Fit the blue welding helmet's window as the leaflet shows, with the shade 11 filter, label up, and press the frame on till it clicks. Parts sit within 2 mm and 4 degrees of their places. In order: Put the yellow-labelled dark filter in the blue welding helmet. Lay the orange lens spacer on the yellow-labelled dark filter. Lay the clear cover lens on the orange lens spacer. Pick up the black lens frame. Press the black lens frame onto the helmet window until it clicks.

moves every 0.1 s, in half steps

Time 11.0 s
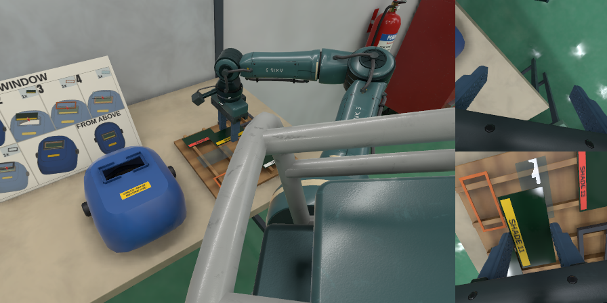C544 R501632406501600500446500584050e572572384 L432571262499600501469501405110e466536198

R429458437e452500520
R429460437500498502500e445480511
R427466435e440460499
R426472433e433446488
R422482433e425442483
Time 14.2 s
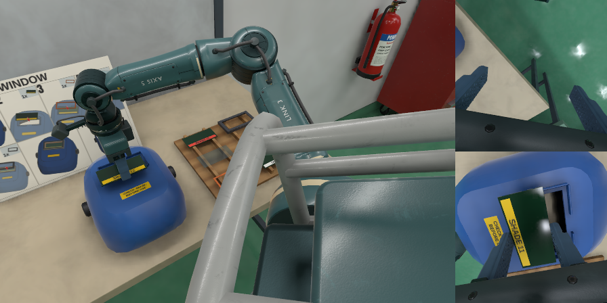C544 R439625365501600500446500584050e512560378 L432571262499600501469501405110e466536198

R486510549
R491512533
R497512516
R500512504
R500512500
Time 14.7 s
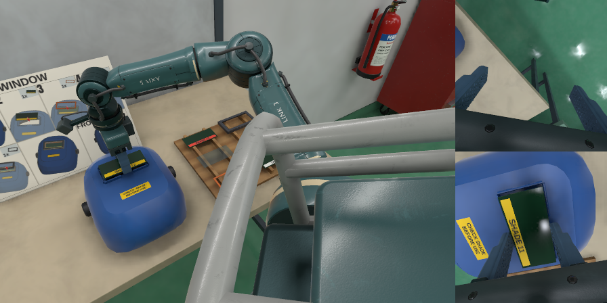C544 R437629371500600500446500584050e511563379 L432571262500600501469501405110e466536198

R500514500
R500512500
R500510500
R500508500
hold
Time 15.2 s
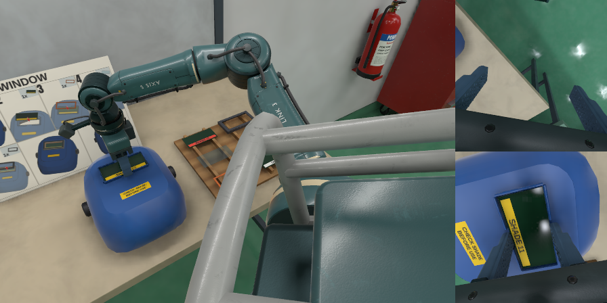C544 R437631371500600500446500584050e511564379 L432571262500600501469501405110e466536198

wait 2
R502498500
hold
R500498500500500500517
R500500500
R500500500
hold
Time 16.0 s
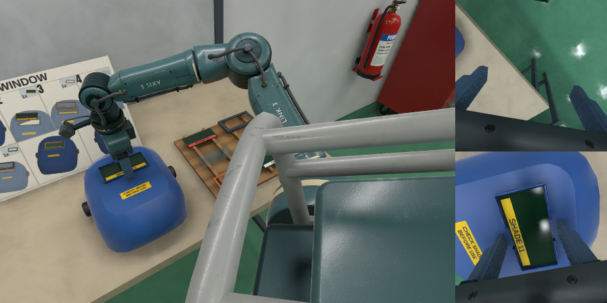C544 R437631371500600500446500584067e511564379 L432571262500600501469501405110e466536198

hold
hold
R502480500
R512460501
R546462506e551494519
R583478513
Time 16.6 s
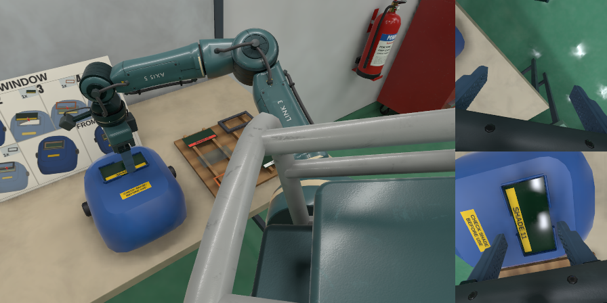C544 R441625372500600500446500584067e516562380 L432571262500600501469501405110e466536198

R603490519500498500500
R609494518
R611498518
R611500518498498500500
R611508518
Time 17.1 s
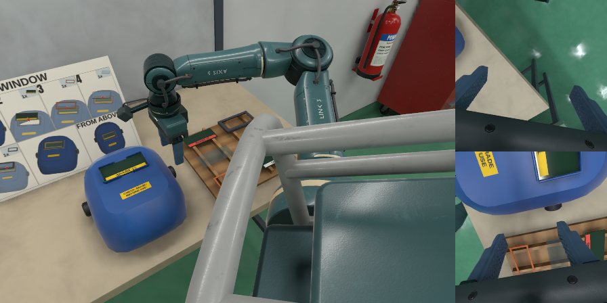C544 R470623377499600500445500583067e545570390 L432571262500600501469501405110e466537198

R609518518500498498500
R599536515
R589552512
R573560511e537662491
R561560511e546602476
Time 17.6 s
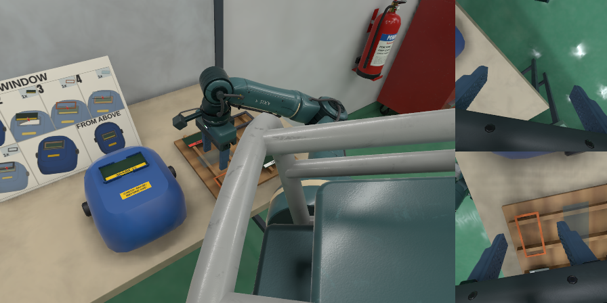C544 R495634381499600499443500582067e564611393 L432571262500600501469501405110e466537198

R555552511e553556473
R541538508e540532477
R526524504e527520484
R510510503
hold
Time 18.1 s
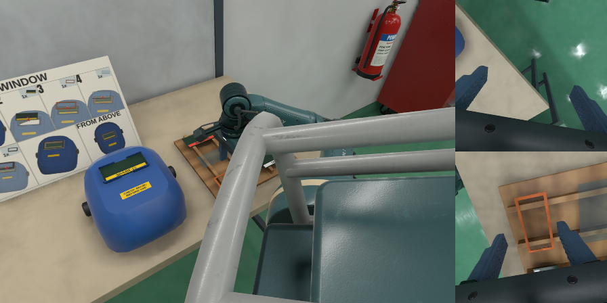C544 R505643383500600499443500582067e573620388 L432571262500600501469501405110e466536198

hold
R507524509500502500500e517502491
R513546517502504500500e529502485
R513554517e532502483
R507552511e521504486
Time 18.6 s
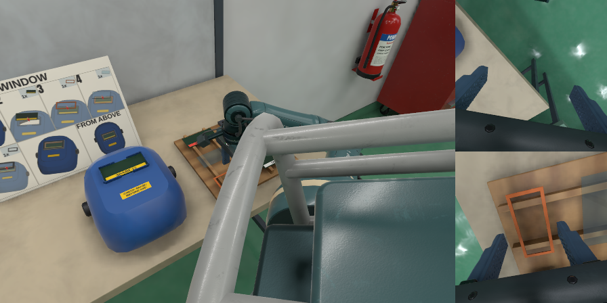C544 R506651385500600500445500583067e578620385 L432571262500600501469501405110e466536198

R504536504
R502518502
hold
hold
hold
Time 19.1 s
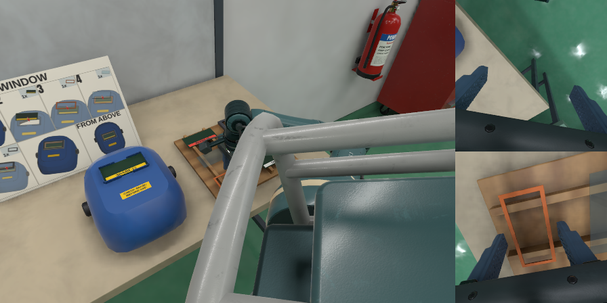C544 R507656386500600500445500583067e580621384 L432571262500600501469501405110e466536198

R500500500500502500479
hold
hold
hold
hold
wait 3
